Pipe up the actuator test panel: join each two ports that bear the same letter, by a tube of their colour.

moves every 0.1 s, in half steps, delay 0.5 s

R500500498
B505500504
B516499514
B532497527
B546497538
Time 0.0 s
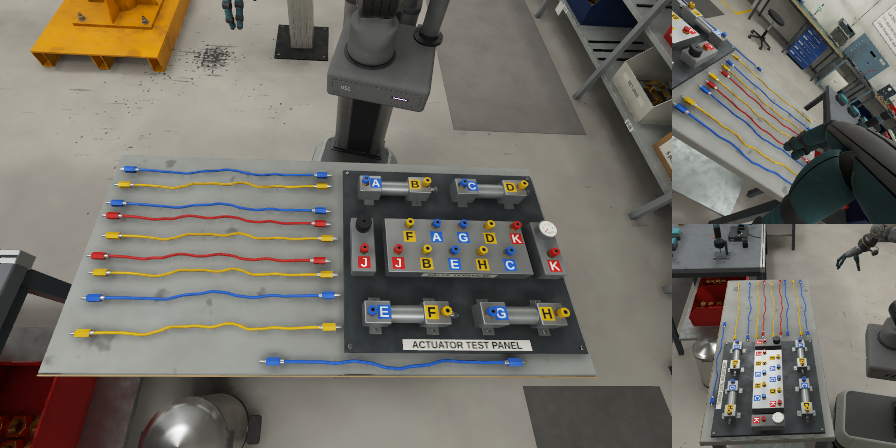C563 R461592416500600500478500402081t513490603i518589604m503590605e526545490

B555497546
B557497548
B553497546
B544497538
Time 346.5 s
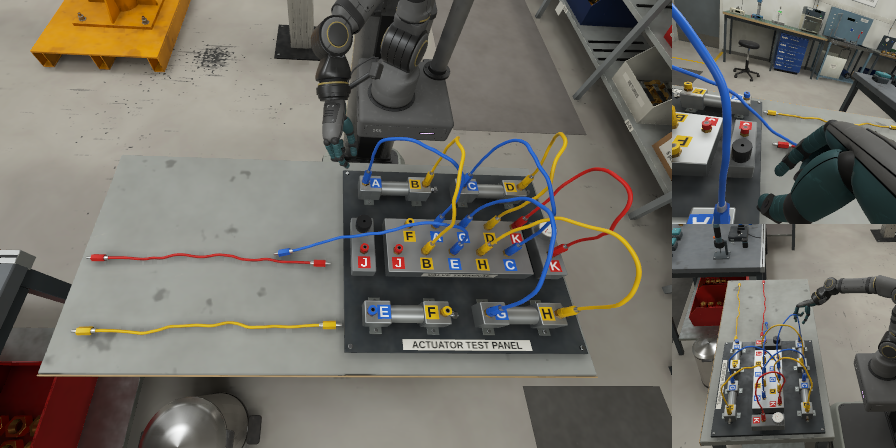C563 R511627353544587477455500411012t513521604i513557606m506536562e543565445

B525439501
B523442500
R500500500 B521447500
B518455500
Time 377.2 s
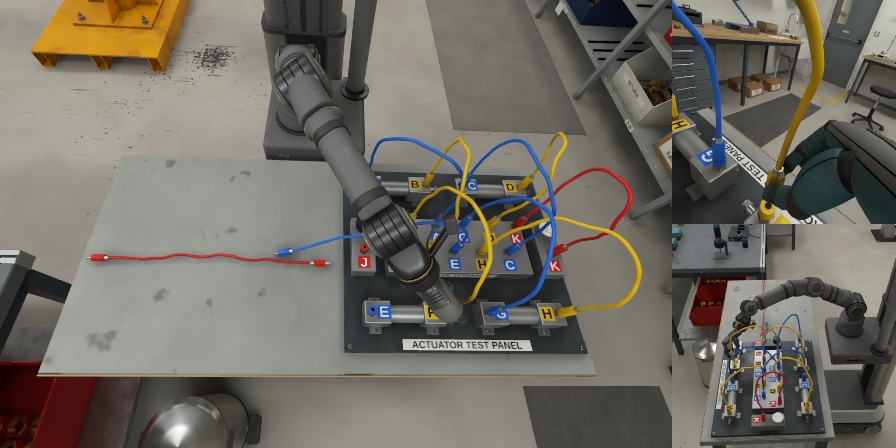C563 R562636281553584514530497405001t513530604i513551605m506538552e492598369

R496510500502500502500
R498508500
R498504500
R500504500
R498506500
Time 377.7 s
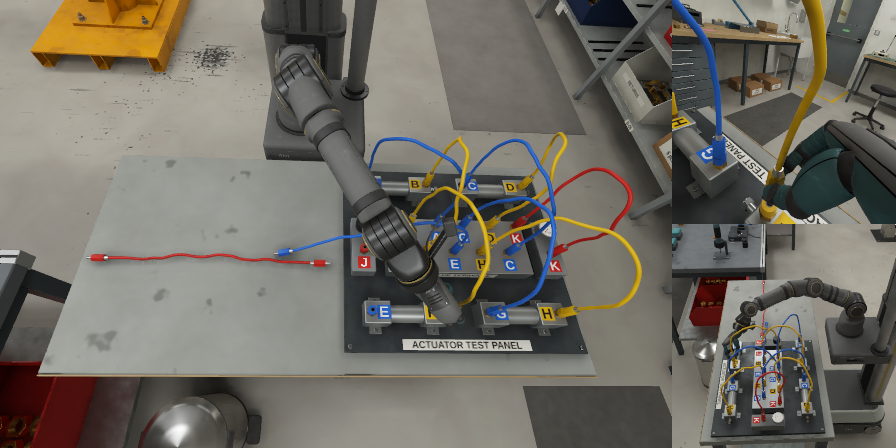C563 R562637281553584515530498405001t513530604i513551605m506538552e492598369

R498510500
hold
hold
hold
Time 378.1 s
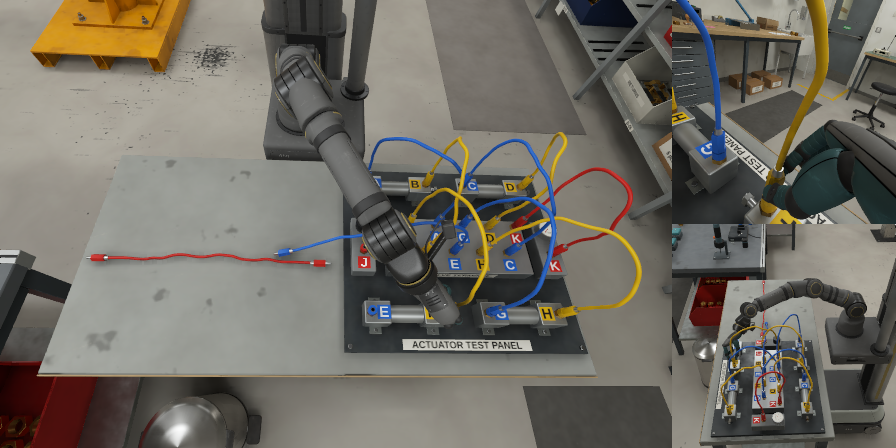C563 R562638281552584515530498405001t513530604i513551605m506538552e492598368

hold
R500508502
R500512502
R500518502e494506496
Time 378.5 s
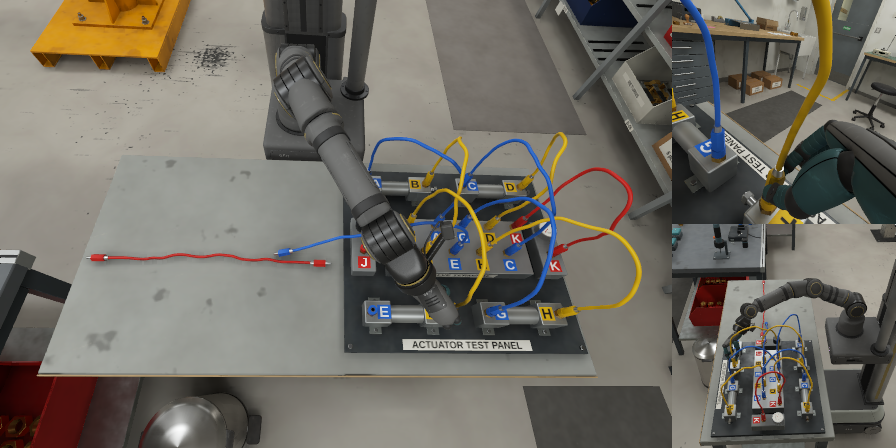C563 R561639281552584515530498405001t513530604i513551605m506538552e492598368

R500520502e492506496
hold
R498514502502500502500
hold
hold
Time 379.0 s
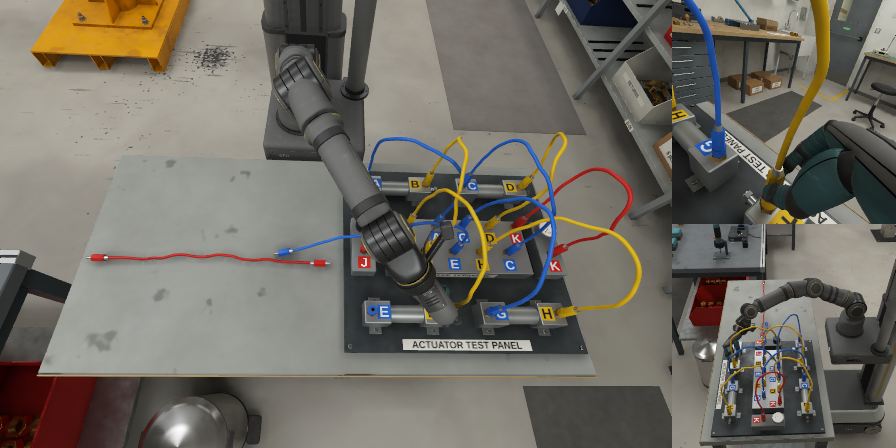C563 R562640281553584514530498405001t513530604i513551604m506538552e492598368

hold
hold
R502516502
Rt501519492i503482492
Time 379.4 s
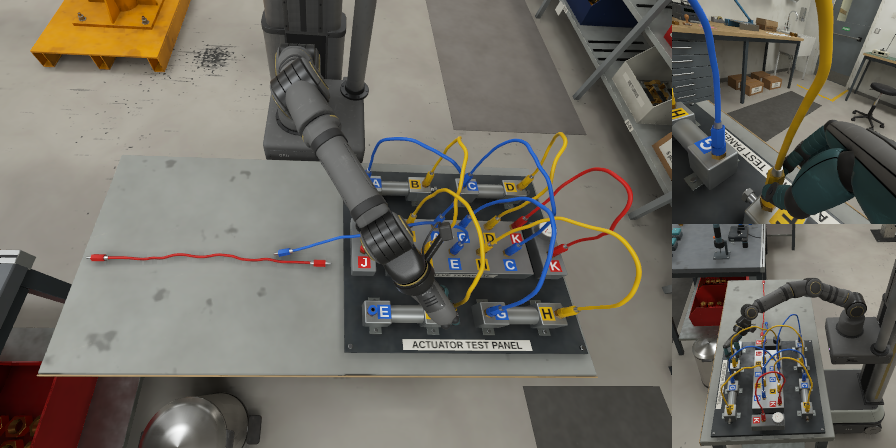C563 R561640281552584514530498405001t514530604i513550604m506538552e491599368

R502510502t500507498i501494498
R500502500t500499500i500501500
R498494498502500504500t500498500
R496486496500500506500t500498500i500501500
R490478494500500506500t500498500i500502500
R486472495500500508500
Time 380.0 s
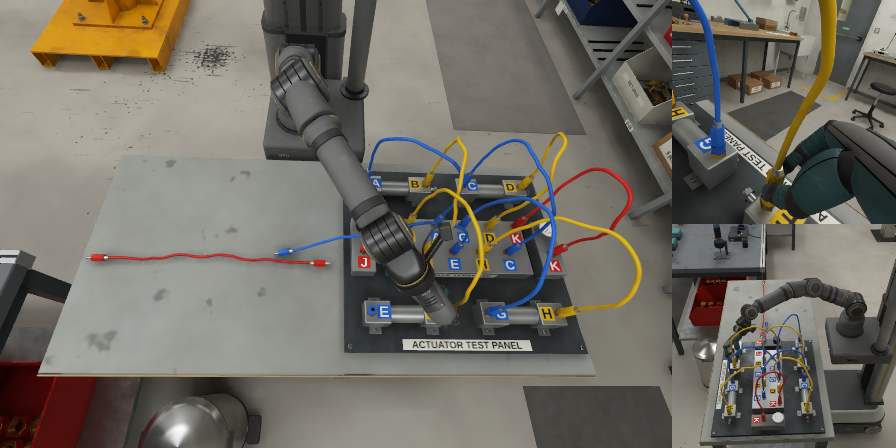C563 R561641281552584514530497405001t514530604i513551604m506538552e491599368

R492476496t500499500i500501500
R500480500i500498500
Rt499497500i500499500m500499504
Ri500501500m500499505
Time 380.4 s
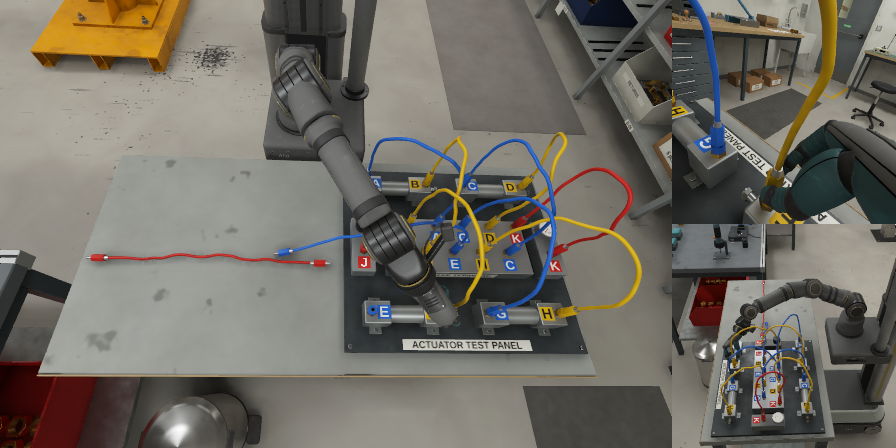C563 R561640281550585515530499405005t514527604i513553605m506538552e492599368

hold
Rm500500506
hold
R500498500m500500504
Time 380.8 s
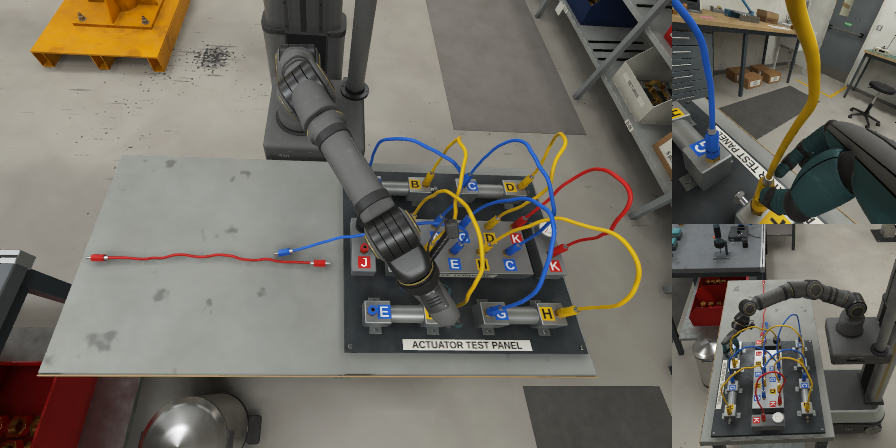C563 R560636280548587515530500405006t514526604i513553605m506538552e494599368

R502496502i500500501
R506494502t500502501
Rt499504500i500496500
Ri500494500
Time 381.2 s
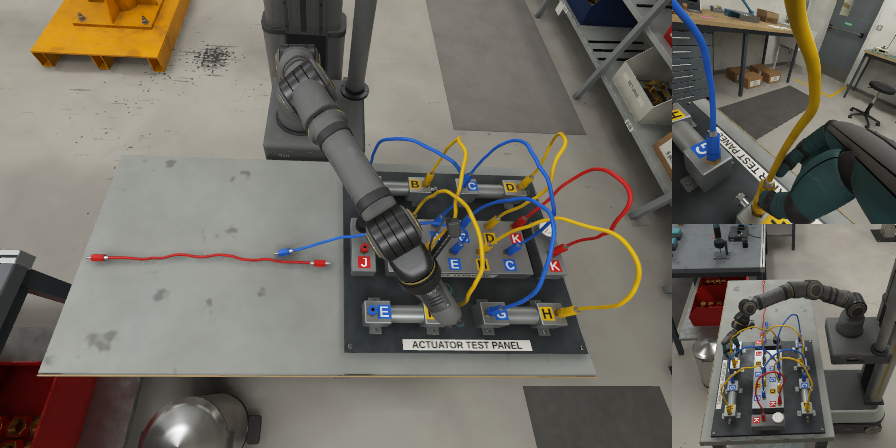C563 R560635280548587515530500405009t513524604i513555605m506536559e494599368

Rt499505500
Rt500504500i500495500
Rt500504500i501494500
Rt500504500i501494500
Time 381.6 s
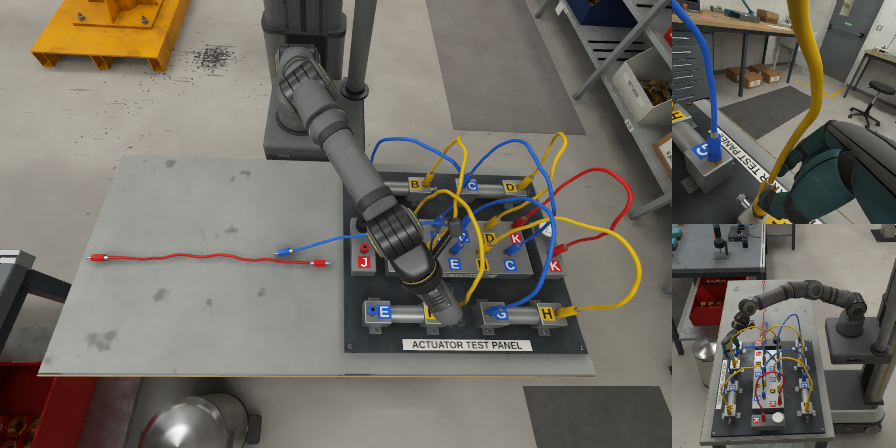C563 R561635280548587515530500405009t513525605i513555606m506536562e495599368

Rt501504499i501495498
Rt502514495i503485494m500500499
Rt502524490i504476489m500500497
Rt502526489i504474487
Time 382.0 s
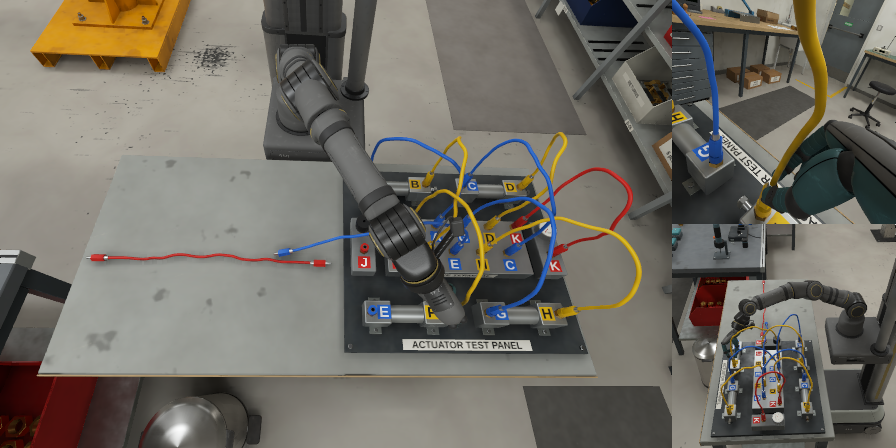C563 R561635280548587515530500405001t512530604i513549606m506536562e495599368

R498502500t502525489m500500497
R500506500m500500497
R500512500
R502516502m500500497
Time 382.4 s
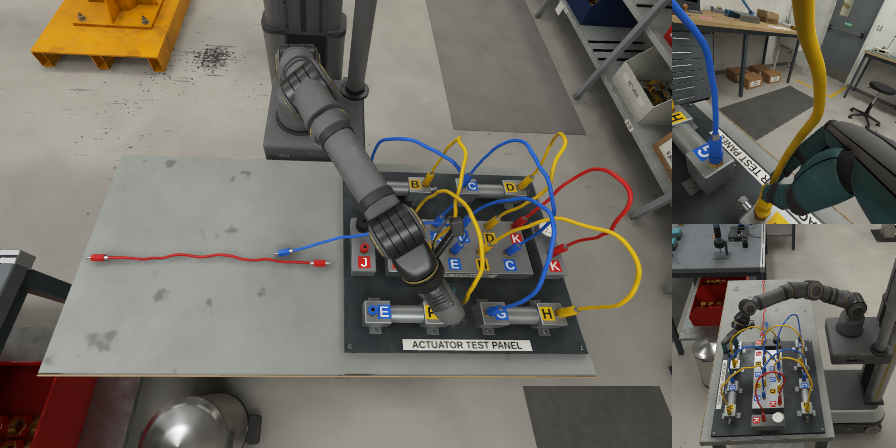C563 R561635280548587515530500405000t513531604i515547606m506537561e495599368

R502518502
R502520502
R500520500m500500498
hold
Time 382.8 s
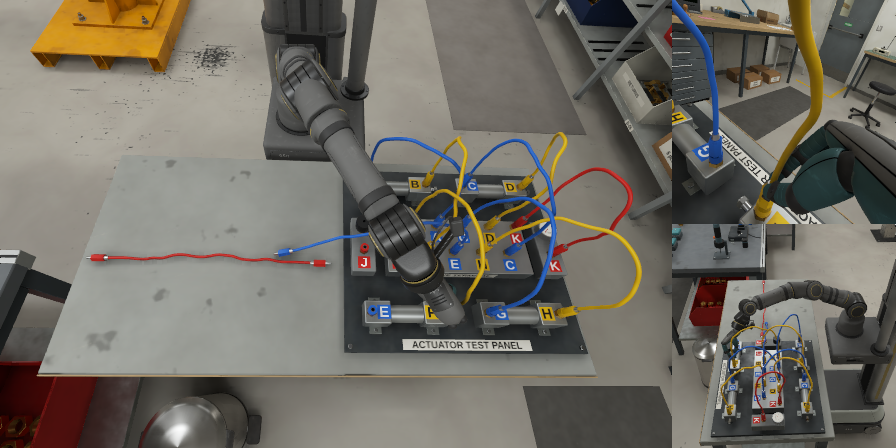C563 R561635280548586515530500405000t513531605i514546606m506537557e495599368

hold
Rm500501499
hold
hold
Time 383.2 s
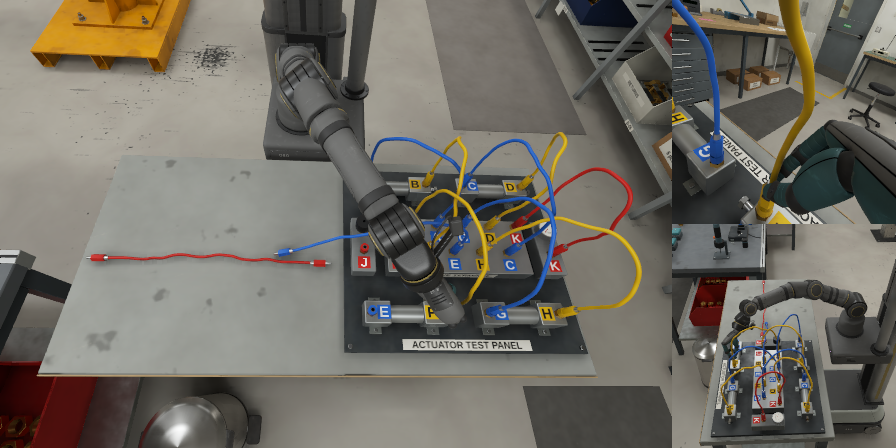C563 R561635281548586514530499405000t513532605i514546606m506537555e494599368

R502522498
R502526498
R502528496
R502530496
R502532498
R504532500
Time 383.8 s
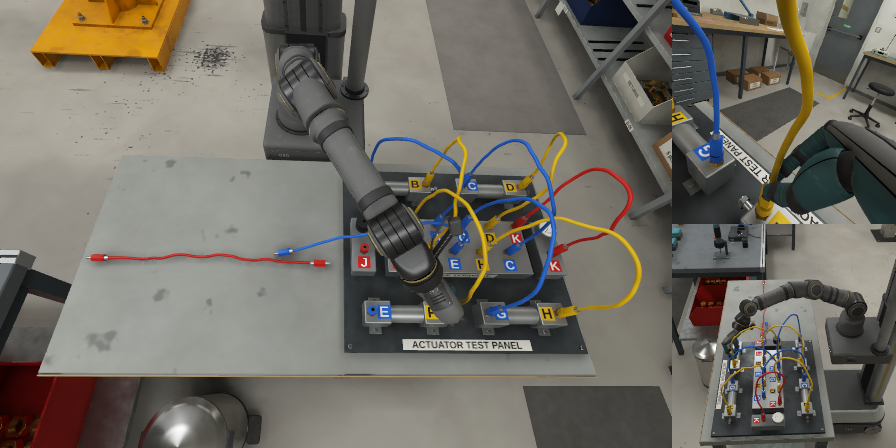C563 R561635280549586514530499405000t513532605i514546606m506538553e494599368

R502528502
R502526502
R502514500
R502502500
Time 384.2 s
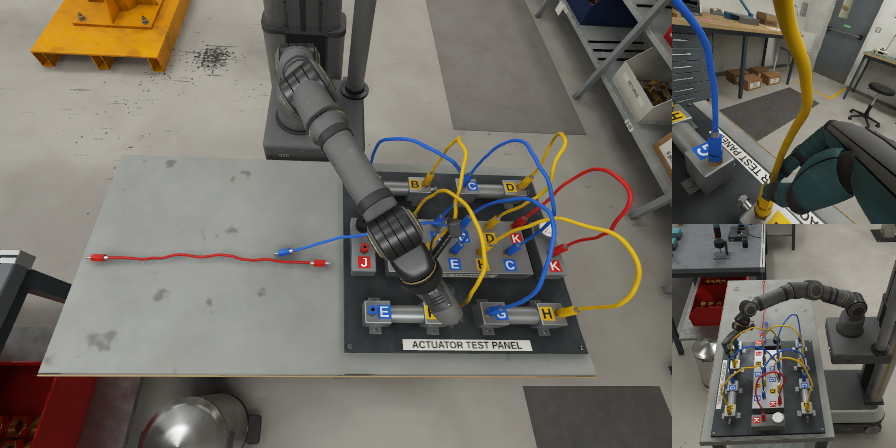C563 R561637280549586514530499405000t513531605i514546606m506538553e494600368

R502492500
R502486500
R500486500
R500488500t502523490i504476489
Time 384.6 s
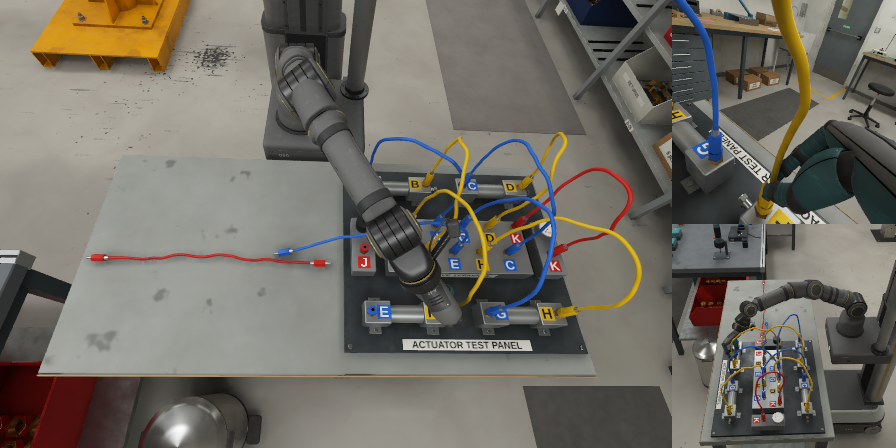C563 R561637280549586514530499405000t513532605i514546606m506538553e494599368

Rt503525489i505474487
Rt502521491i504479490
Rt502516494i503484493m500500501
Rt501513496i502487495m500500502
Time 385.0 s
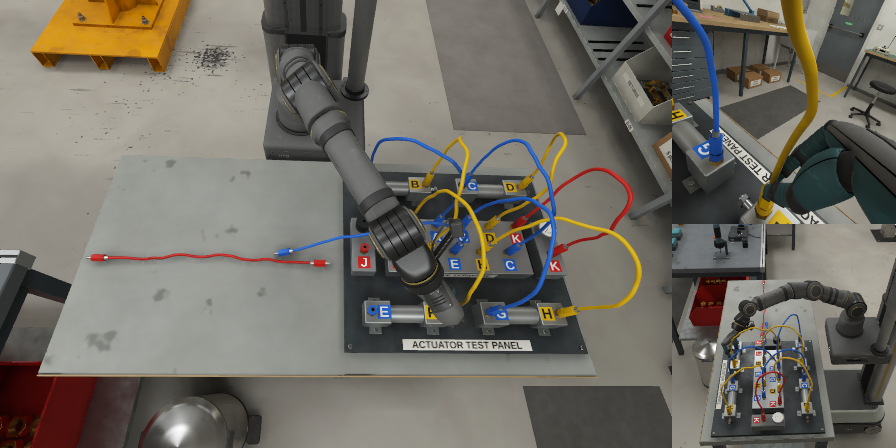C563 R562636280547587516530501405000t513531605i514546606m506538553e495600368

Rt501508497i501492497
Rt501499499i500503499m500499506
Rt501492499i499510499m500499507
Rt501491500i499511500
Ri499509500m500499503
Ri500504500m500500502
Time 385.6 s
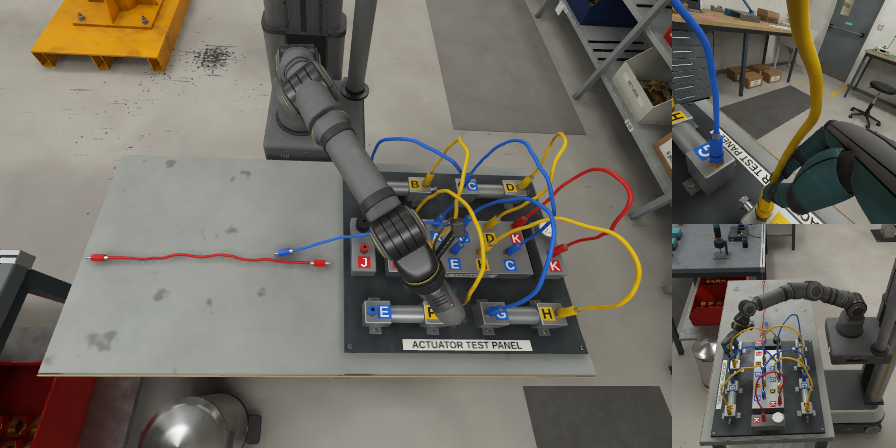C563 R562635280548587515530500405000t512531605i513546606m506538554e495600368

Rt500499500i500501500
R496496500
R484478497
R468456495498502504500
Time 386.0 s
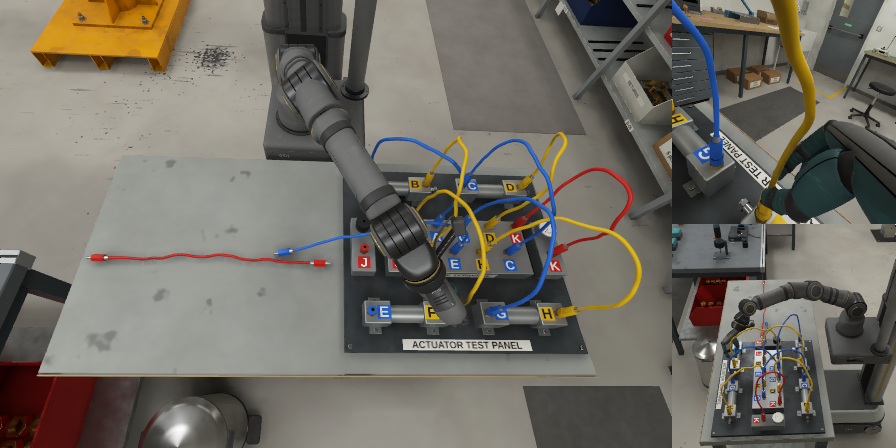C563 R562634280548587515530500405009t512524604i513555605m506536561e495600368

R442438502494506510500
R420432515489512518500
R401446534485518529500
R392468548481522537500
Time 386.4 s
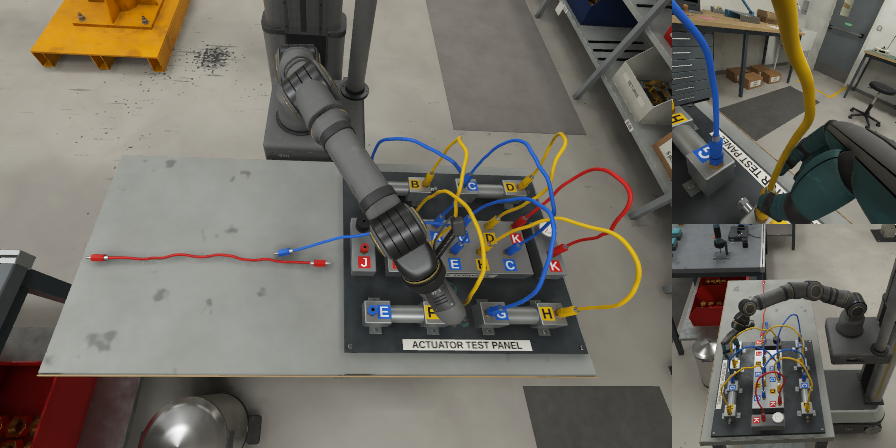C563 R561634280548587515530500405012t512522604i513557605m506536563e495600368

R388492560482524543500
R390508566484526543500
R392522570486526545500
R396528570488524548500
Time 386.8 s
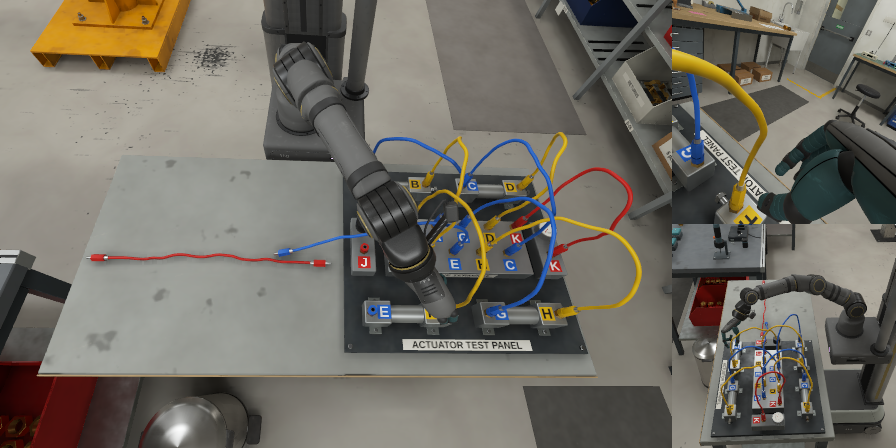C563 R549623282540591507524497403012t512522604i513557605m506536563e490589375

R400534568492518552500
R406538563496512554500
R414546557504502556500
R422556553508496558500
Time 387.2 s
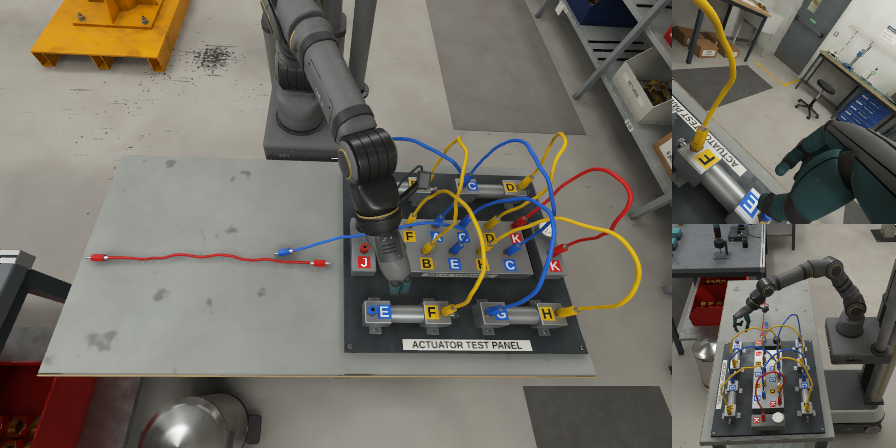C563 R529624292516598492511490401012t512522604i513557605m506536563e487573394

R424564549512494558500
R426568547510496554500
R429568541508500546500
R437564532505502538500
